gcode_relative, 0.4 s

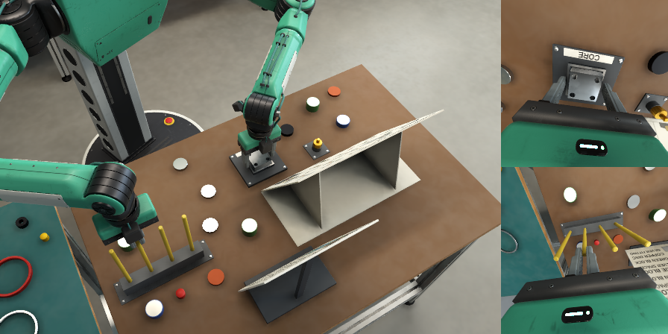R 623 -406 218, 0 0 -100, 35 94 -1, 9. L 599 27 33, 0 0 -100, 34 94 0, 72. Camera 1061 -548 1080, -36 42 -83, 76 65 0

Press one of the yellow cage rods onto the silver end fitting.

T1 G91 G1 X-1.6 Y4.8 Z58.3 A0.0 B0.0 C0.0 S0.0
T2 G91 G1 X-2.2 Y23.8 Z44.5 A2.5 B1.6 C-8.8 S69.5
